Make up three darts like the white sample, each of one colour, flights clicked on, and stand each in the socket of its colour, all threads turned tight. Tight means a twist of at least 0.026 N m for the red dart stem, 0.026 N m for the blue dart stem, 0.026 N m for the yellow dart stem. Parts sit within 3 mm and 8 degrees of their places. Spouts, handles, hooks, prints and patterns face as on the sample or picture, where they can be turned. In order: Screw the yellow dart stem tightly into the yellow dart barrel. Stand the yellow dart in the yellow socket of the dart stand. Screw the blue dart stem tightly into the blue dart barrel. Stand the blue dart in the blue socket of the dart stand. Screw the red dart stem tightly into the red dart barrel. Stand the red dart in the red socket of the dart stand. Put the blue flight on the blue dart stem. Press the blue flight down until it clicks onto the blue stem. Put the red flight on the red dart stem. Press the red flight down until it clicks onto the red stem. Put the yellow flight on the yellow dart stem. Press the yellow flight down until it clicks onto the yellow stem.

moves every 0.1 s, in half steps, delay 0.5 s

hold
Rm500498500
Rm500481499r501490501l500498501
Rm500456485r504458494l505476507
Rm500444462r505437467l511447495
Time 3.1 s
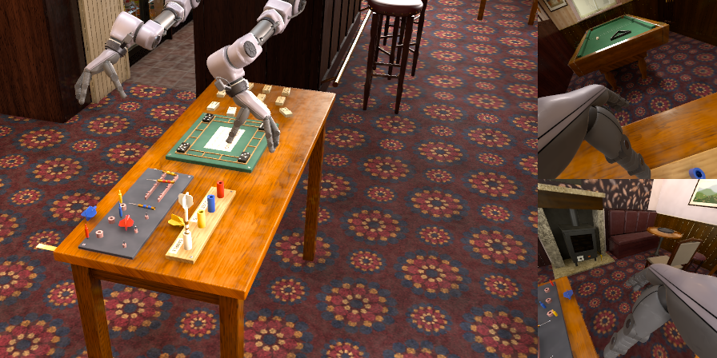C532 R387683655515588455405501469096t515488623i526605624m505606625r484606622l460602603e439633757 L494693605485596475402490519096t515512623i526395624m505394625r484394622l460398603e520618688

Ri500499500m500458456r504448447l512439467
Rm500481468r501477456l507461453
Rr500496478l502489465
Ri500501500m500499494r500499493l499502485
Rm500500495r500500495l500501494
hold
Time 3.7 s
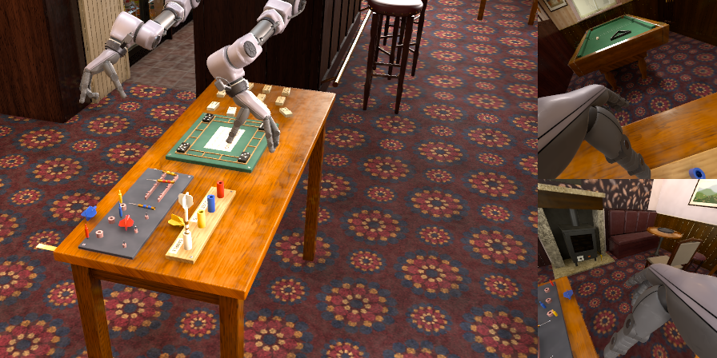C532 R387683655515588455405501469076t515488623i526605624m505553600r489551604l469562606e439633757 L494693605486596475402490519096t515512623i526395624m505394625r484394622l460398603e520618688

Lr501511501l500502501
Lr504542494l505524507
Lr505563467l511553495
Lr504552447l512561467
Lr501524457l507539453
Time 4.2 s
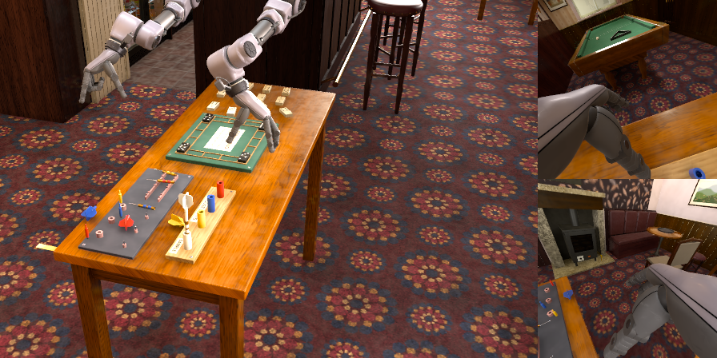C532 R387683655515588455405501469072t515488623i526605624m505543575r489540567l473538561e439633757 L494693605486596475402490519096t515512623i526395624m505394625r484394622l460398603e520618688

Lr500504478l502511465
Lr500501493l499498485
Lr500500495l500499494
R498498501 Lr500499496
R493490500497498507500
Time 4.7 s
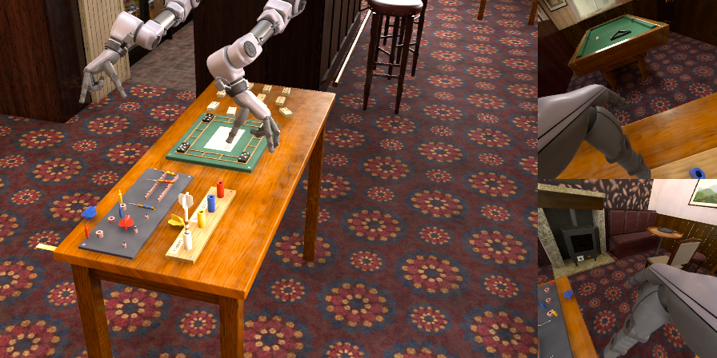C532 R387683655515588455405501469072t515488623i526605625m505543574r489540566l473538560e439633757 L494693605486596475402490519096t515512623i526395624m505394625r489460581l473460587e520618688

R484478498494496516500
R476462499489492527500
R474446498485488536500
R478432495484482544500
R493418493481472551500
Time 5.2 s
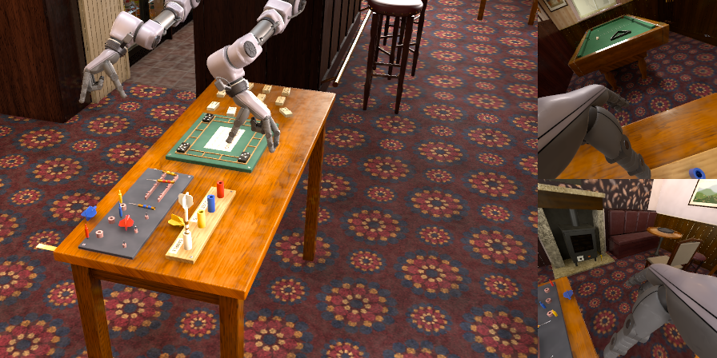C532 R386682655515588455405500469072t515488623i526605625m505543574r489540566l473538560e439633757 L494693605486596475402490519096t515512623i526395624m505394625r489460566l473462560e520618688

R513414491483464554500
R538418492485456558500
R565426493488448558500
R588446499496440555500
R606470509502436551500
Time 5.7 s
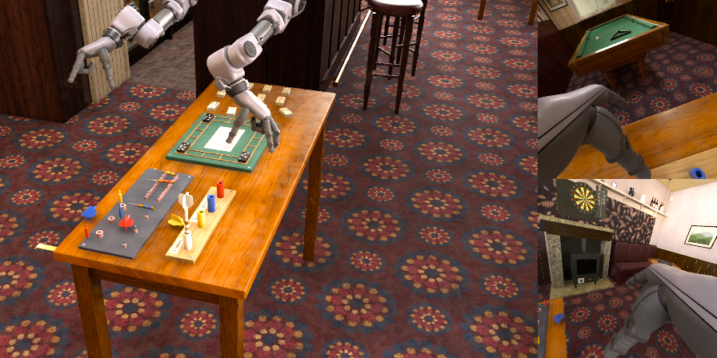C532 R380668653494583445415467460072t515488623i526605625m505543574r489540566l473538560e438633763 L494693605485596475402490519096t515512623i526395624m505394625r489460566l473462560e520618688

R613494519511434546500
R616518534519434543500
R605540546525440538500
R595550553526446533500
R572554555528452527500
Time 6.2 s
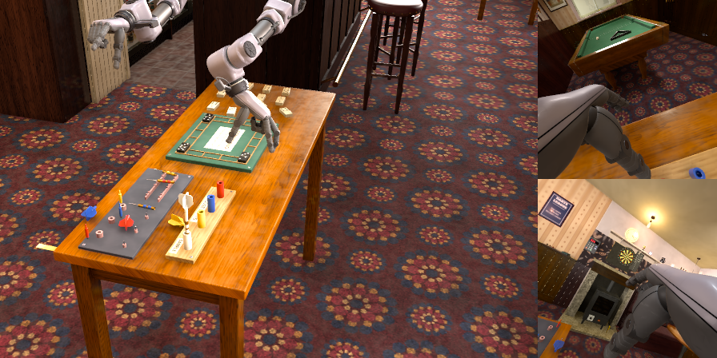C532 R392650652481572433461432438072t515488623i526605625m505543574r489540566l473538560e435631775 L494693605485596475402490519096t515512623i526395624m505394625r489460566l473462560e520618688

R551550552525462520500
R536540543520472516500
R523528531514482510500
R508514516508492504500
hold
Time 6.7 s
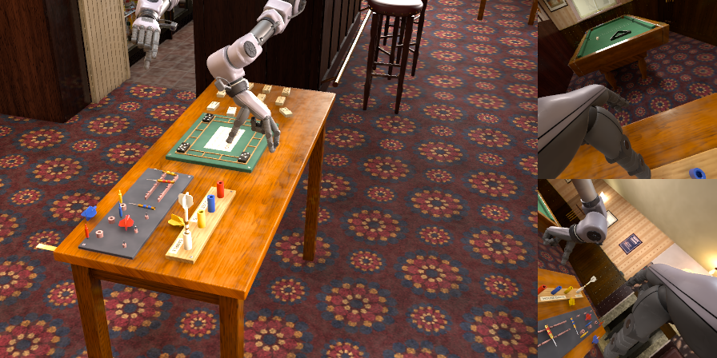C532 R423658663489579439530444422072t515488623i526605625m505543574r489540566l473538560e430628788 L494693605486596475402490519096t515512623i526395624m505394625r489460566l473462560e520618688

hold
hold
hold
L506500498499498498500
L516502495495498496500
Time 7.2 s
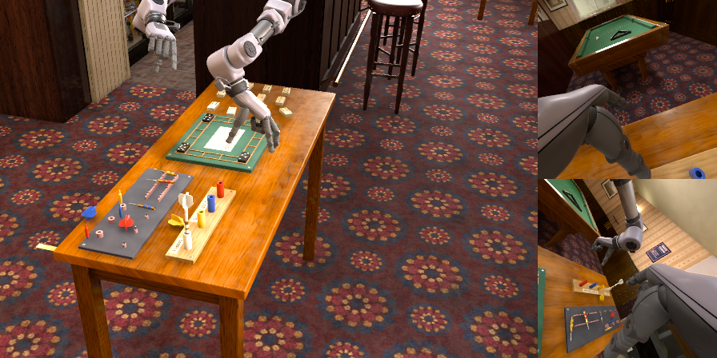C532 R429666672490585449549459423072t515488623i526605625m505543574r489540566l473538560e428625792 L494693605485596475402490519096t515512623i526395624m505394625r489460566l473462560e520618688

L526502492490496492500
L537502490486494490500
L548500485482492488500
L558498483477492484500
L566496480472490483500
L572492482468492480500
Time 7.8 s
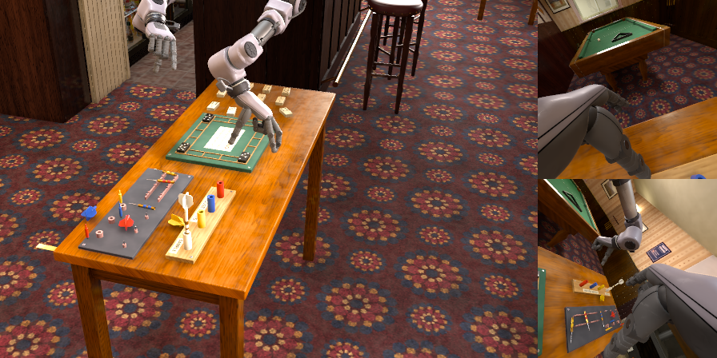C532 R429666672491585449549459423072t515488623i526605625m505543574r489540566l473538560e428625792 L496693604487595473402492518096t515512623i526395624m505394625r489460566l473462560e520618688

L579484479466494477500
L581478478463496476500
L583470477457498475500
L581462481455502475500
L579454482452508474500
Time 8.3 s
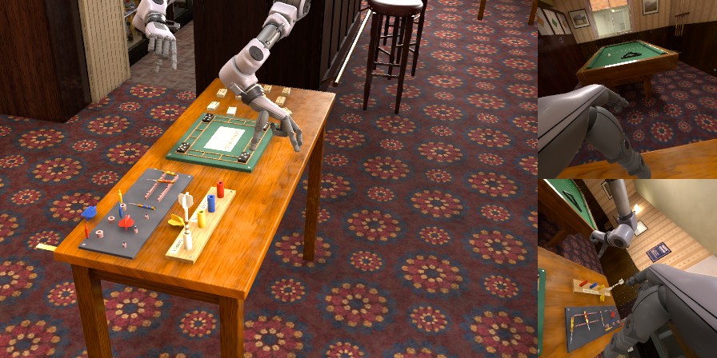C532 R429666672491585449549459423072t515488623i526605625m505543574r489540566l473538560e428625792 L512692599503588453401509510096t515512623i526395624m505394625r489460566l473462560e523620690

L569448485452514474500
L558444486452518474500
L548438490452526474500
L531434492456532476500
L514430493459538477500
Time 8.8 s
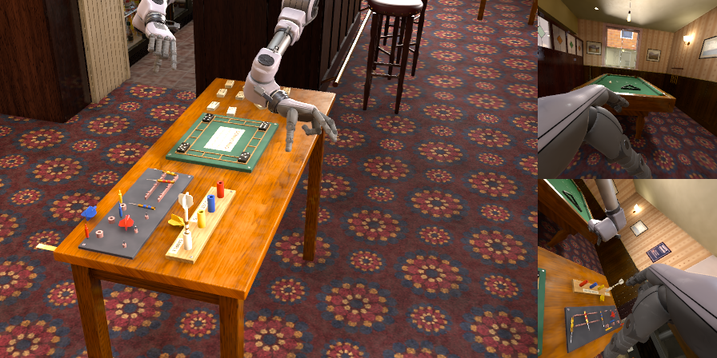C532 R429666672491585449549459423072t515488623i526605625m505543574r489540566l473538560e428625792 L535683592520562424406533501096t515512623i526395624m505394625r489460566l473462560e529625695

L497424488461544478500
L481418486465548475500
L465420487470550477500
R500500500 L455424489476552478500
L448434494483552478500
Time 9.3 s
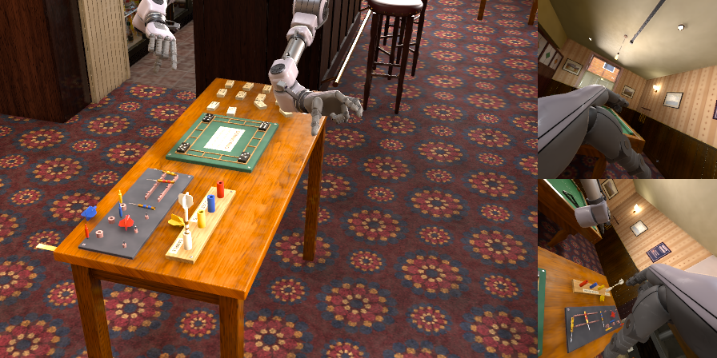C532 R429666672491585449549459423072t515488623i526605625m505543574r489540566l473538560e428625792 L547665588509520403416554504096t515512623i526395624m505394625r489460566l473462560e538629703

L442444500489552476500
L438460505495550474500
L441472508500546474500
L446484512506542472500
L449496514510538472500
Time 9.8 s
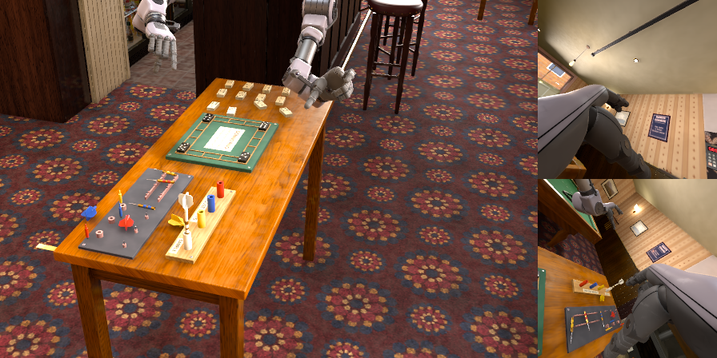C532 R429666672491585449549459423072t515488623i526605625m505543574r489540566l473538560e428625792 L537644585466497406435573521096t515512623i526395624m505394625r489460566l473462560e545631706

L452506515515534471500
L459512515517528472500
L467518515517522472500
L474524512517516472500
L481526510517512475500
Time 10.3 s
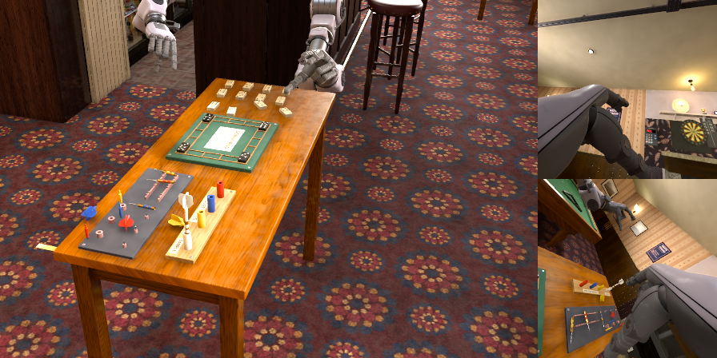C532 R429666672491585449549459423072t515488623i526605625m505543574r489540566l473538560e428625792 L520636588430510429469585543096t515512623i526395624m505394625r489460566l473462560e551631706

L485528510517510475500
L491528508515506476500
L494526506512502478500
L497524507511500481500
L501522504511500483500
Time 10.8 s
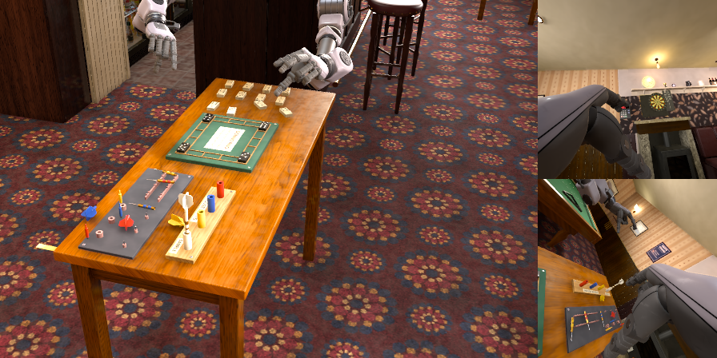C532 R429666672491585449549459423072t515488623i526605625m505543574r489540566l473538560e428625792 L511642592424540449501580560096t515512623i526395624m505394625r489460566l473462560e557631707

L502520503509500485500
L504518502506498487500
L504514502504498488500
L503510501503498491500
L502506499
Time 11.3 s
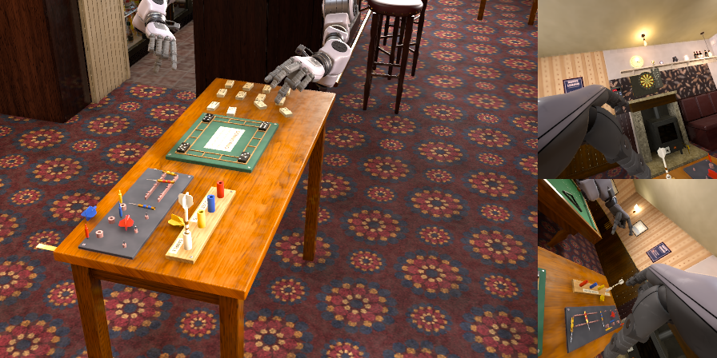C532 R429666672491585449549459423072t515488623i526605625m505543574r489540566l473538560e428625792 L509650595433561457519570569096t515512623i526395624m505394625r489460566l473462560e561631708

L503504501501500497500
L501504502501500497500
hold
hold
hold
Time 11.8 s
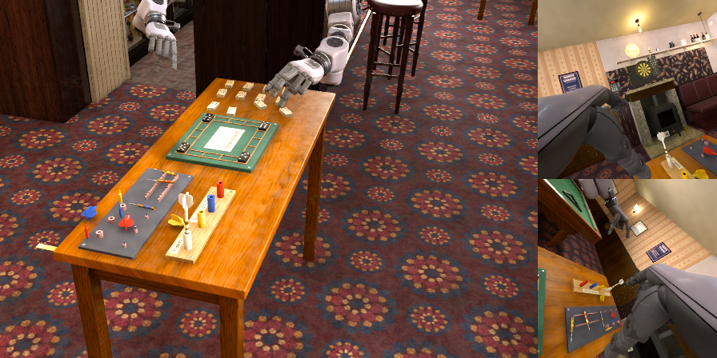C532 R429666672491585449549459423072t515488623i526605625m505543574r489540566l473538560e428625792 L510655595441569459525564573096t515512623i526395624m505394625r489460566l473462560e563630708

hold
B501502496
B505508488
B510515477
B515521467
L501498497 B520528456
B524533447
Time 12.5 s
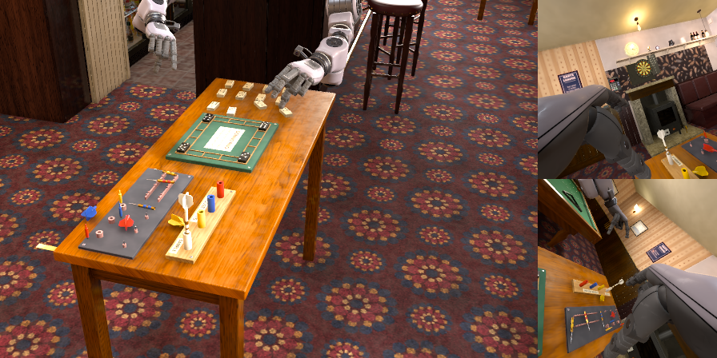C532 R429666672491585449549459423072t515488623i526605625m505543574r489540566l473538560e428625792 L510655595442570460526563573096t515512623i526395624m505394625r489460566l473462560e564630708

B528538439
B531542433
B534545427
B535546425
B536548422
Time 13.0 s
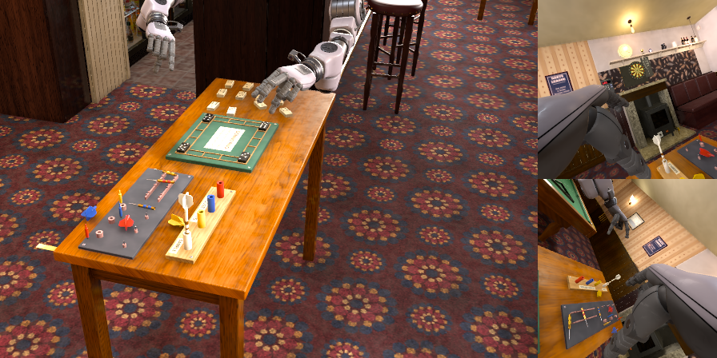C532 R428666671486585450541459419072t515488623i526605625m505543574r489540566l473538560e439625790 L501655587438570465532563570096t515512623i526395624m505394625r489460566l473462560e565630693

B538550419
B537549420
B536546423
B533543429
B530541434
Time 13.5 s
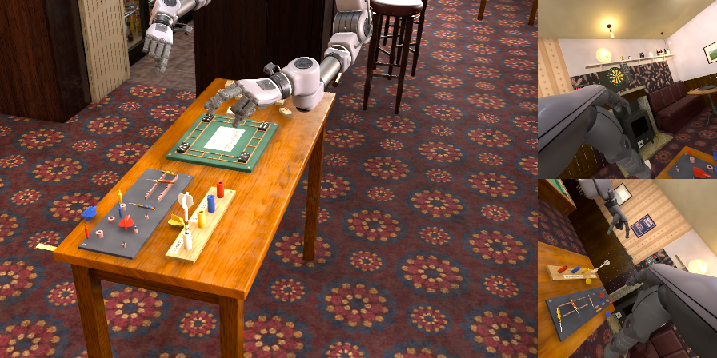C532 R425666668474585455519459411072t515488623i526605625m505543574r489540566l473538560e466625781 L475655568431570482549563560096t515512623i526395624m505394625r489460566l473462560e563630655

B527537440
B524533447
B520527457
B515521466
B510515476
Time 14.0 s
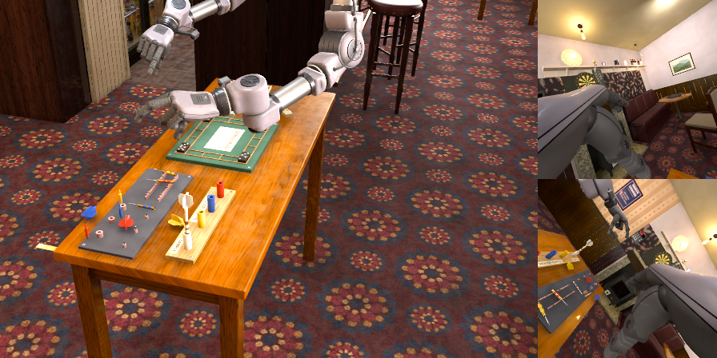C532 R421666665462585465493459409072t515488623i526605625m505543574r489540566l473538560e492625762 L439655555429570503564563543096t515512623i526395624m505394625r489460566l473462560e549630613

B505508487
hold
hold
hold
hold
